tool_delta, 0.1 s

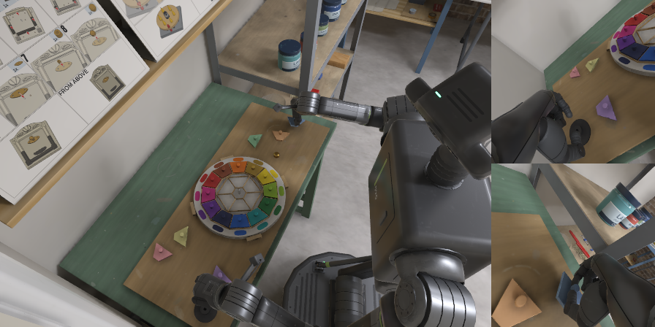R 139 1014 913, 0 100 0, -7 0 100, 1, tips 18 34 106, 18 57 108, 7 44 68, -10 40 60, -21 40 55. L -136 944 236, 0 100 -1, 87 0 -49, 14, tips 17 -27 106, 17 -68 108, 6 -44 74, -10 -40 66, -21 -39 59. Base. Camera 1051, -5 82 57, 100 6 0

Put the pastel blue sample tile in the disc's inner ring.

R514480470500500477499t501501499i501497498m500500498r500501498l500500498 L500500500500500500501t500500500i500499499m500500500r500500500l500500500 B500500500
